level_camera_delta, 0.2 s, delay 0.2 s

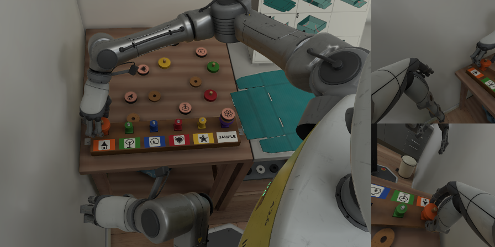R -185 870 507, -1 100 0, -28 0 -96, 48, tips 13 18 134, 26 83 135, 7 83 135, -11 44 71. L -106 792 242, -3 94 35, 100 2 4, 104, tips 9 10 133, 25 -112 135, 6 -113 135, -11 -113 131. Base. Camera 1718, 6 86 51, 100 -7 0

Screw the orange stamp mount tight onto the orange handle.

R501499500500500499495t500504500i500497500m500497500r500500500 L501500500 B500500500
